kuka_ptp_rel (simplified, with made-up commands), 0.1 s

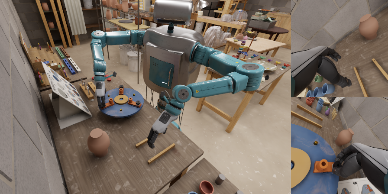R joints 99 41 -106 99 73 -40 25, 545 -121 117, -1 -1 -100, 74 68 -1, 20, tips 15 27 124, 24 61 125, 6 64 125. L joints 112 60 -112 107 63 -54 58, 557 301 171, -1 -1 -100, -100 0 1, 78, tips 15 0 124, 24 -93 125, 6 -93 125. Torso joints 293. Base. Camera 910 509 706, -61 -50 -61, -65 76 3

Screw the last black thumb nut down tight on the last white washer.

R: PTP_REL {A1 -0.86, A2 -1.19, A3 1.19, A4 2.09, A5 -7.05, A6 -7.01, A7 14.15}
R: GRIP(5.2)
L: GRIP(78.4)
